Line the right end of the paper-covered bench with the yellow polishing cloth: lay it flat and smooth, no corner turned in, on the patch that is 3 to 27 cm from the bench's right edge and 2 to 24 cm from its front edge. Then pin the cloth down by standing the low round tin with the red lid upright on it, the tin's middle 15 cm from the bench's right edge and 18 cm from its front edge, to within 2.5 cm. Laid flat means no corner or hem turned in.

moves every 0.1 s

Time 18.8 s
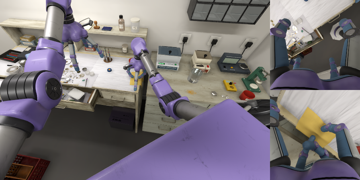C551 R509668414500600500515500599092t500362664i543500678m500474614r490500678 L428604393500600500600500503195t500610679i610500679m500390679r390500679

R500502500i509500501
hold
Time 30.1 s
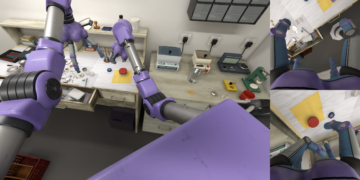C551 R481633421490594533472465590015t500535622i555500679m500569679r445500679 L428604393500600500600500503195t500610679i610500679m500390679r390500679

hold
hold
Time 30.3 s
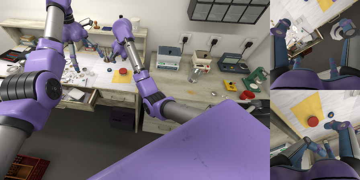C551 R481632421490594533472465590015t500534622i555500679m500569679r445500679 L428604393500600500600500503195t500610679i610500679m500390679r390500679

hold
hold
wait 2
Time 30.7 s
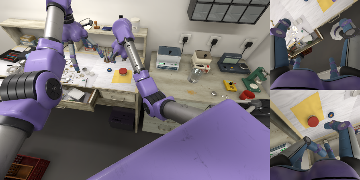C551 R481632421490594533472466590015t500535622i555500679m500569679r445500679 L428604393500600500600500503195t500610679i610500679m500390679r390500679

hold
hold
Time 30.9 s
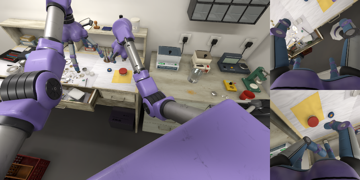C551 R481632421490594533472466590015t500535622i555500679m500569679r445500679 L428604393500600500600500503195t500610679i610500679m500390679r390500679

hold
hold
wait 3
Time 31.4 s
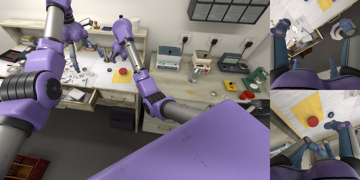C551 R481632421490594533472466590015t500535622i555500679m500569679r445500679 L428604393500600500600500503195t500610679i610500679m500390679r390500679

hold
hold
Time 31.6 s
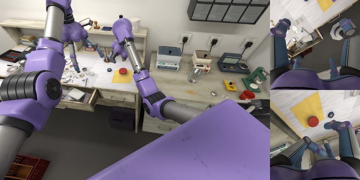C551 R481632421490594533472466590015t500535622i555500679m500569679r445500679 L428604393500600500600500503195t500610679i610500679m500390679r390500679

done
